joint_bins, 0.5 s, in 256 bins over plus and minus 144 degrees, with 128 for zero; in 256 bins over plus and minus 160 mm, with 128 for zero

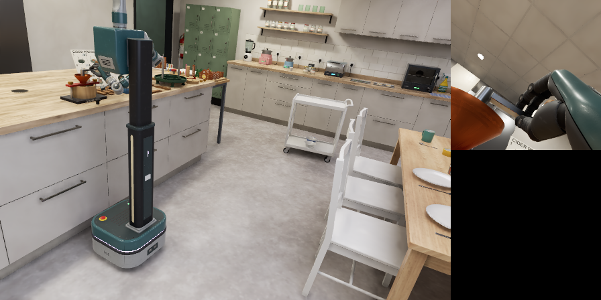R joints 56 58 -110 108 -84 -92 130, 524 -189 1107, 100 5 -4, 4 8 100, 4, tips 15 35 124, 24 54 125, 5 53 124, -10 43 56, -22 42 51. Torso joints 835. Base. Camera -1250 1192 1478, 42 -82 -38, -87 -49 11

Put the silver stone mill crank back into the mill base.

127 127 128 126 128 127 129 0 128 128 128 128 127 127 128 128 128 128 128 128 128 128 128 128 128 128 128
